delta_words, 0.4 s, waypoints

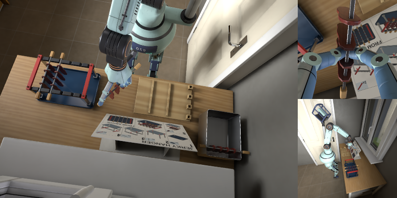R -47 700 284, -1 100 -8, 42 -7 -91, 71, tips 0 -10 147, 7 5 147, -97 56 127. Base. Camera 993, 10 95 31, 99 -10 0

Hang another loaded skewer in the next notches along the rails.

R left 140 down 9 away 49 tipaway 1 ccw 15 tipleft 1 close 15t500504498i496495497m499500499 B500500500
